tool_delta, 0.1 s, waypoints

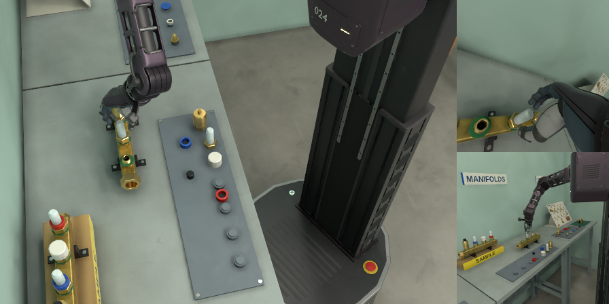R -244 995 822, -1 100 0, -90 -1 44, 41, tips 13 13 104, 20 66 105, 6 66 105, -9 34 55, -18 33 50. Base. Camera 1123, 0 80 60, 100 0 0

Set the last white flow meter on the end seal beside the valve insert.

R491482480495504454501t500500500i500501500m500500500r500500500l501500499 B500500500
